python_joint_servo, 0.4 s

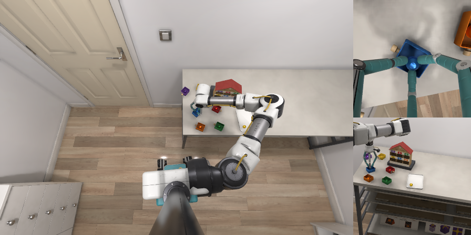R joints 84 49 -116 113 73 -65 -61, 499 -214 46, 0 0 -100, -64 76 0, 18, tips 0 -15 199, 14 8 199, -13 7 199. Torso joints 504. Base. Camera 33 -14 1153, 36 -3 -93, -9 -100 0
arm.servo_j([1.469, 0.848, -2.020, 1.976, 1.276, -1.126, -1.060])
arm.gripper.move(0.018)
arm.move_thumb(0.000, -0.015, 0.199)
arm.move_index(0.014, 0.008, 0.199)
arm.move_middle(-0.013, 0.007, 0.199)
torso.move(0.504)
base.move(0.000, 0.000, 0.000)

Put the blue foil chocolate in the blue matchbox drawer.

arm.servo_j([1.454, 0.843, -2.023, 1.966, 1.260, -1.114, -1.057])
arm.gripper.move(0.020)
arm.move_thumb(0.000, -0.016, 0.199)
arm.move_index(0.015, 0.009, 0.199)
arm.move_middle(-0.014, 0.008, 0.199)
